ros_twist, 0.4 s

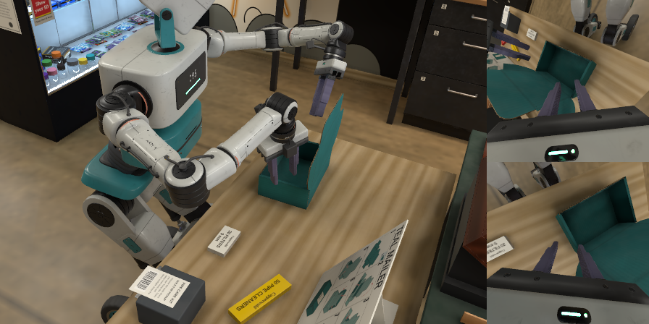R 450 -73 128, 4 26 -96, 67 71 22, 50. L 479 209 181, -8 -57 -82, -48 74 -47, 36. Base. Camera 647 -1099 939, -24 77 -60, 95 32 4

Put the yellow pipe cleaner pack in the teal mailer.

right_twist: {linear: {x: 0.027, y: -0.261, z: -0.020}, angular: {x: -0.15, y: 0.19, z: -1.08}}
right_gripper: {position: 0.073}
left_twist: {linear: {x: 0.056, y: 0.017, z: 0.124}, angular: {x: -1.00, y: 0.97, z: 0.69}}
left_gripper: {position: 0.036}
cmd_vel: {linear: {x: 0.000, y: 0.000}, angular: {z: 0.000}}
